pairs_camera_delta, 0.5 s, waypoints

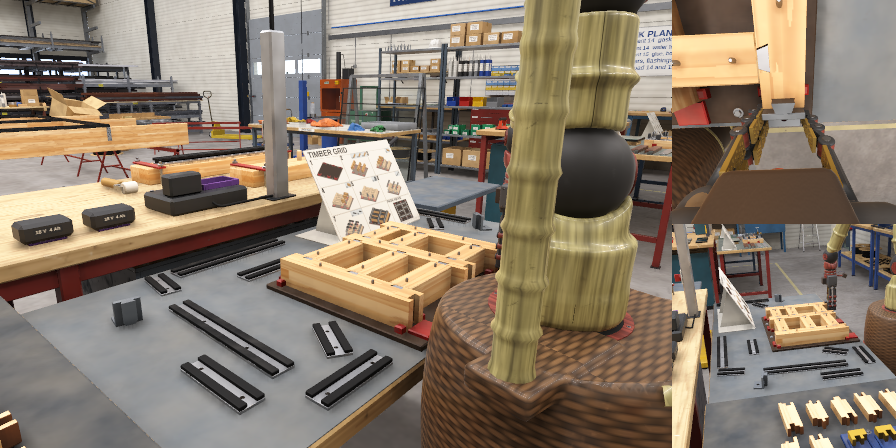R 412 79 1115, 0 96 28, 66 -21 72, 49. Base. Camera 436, 0 -96 -27

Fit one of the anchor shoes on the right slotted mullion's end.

position x=+0 y=+14 z=+5 rotation rx=-0.1 ry=+0.0 rz=+0.0 grip=+12 | base forward=+0 left=+0 turn_left=+0.0
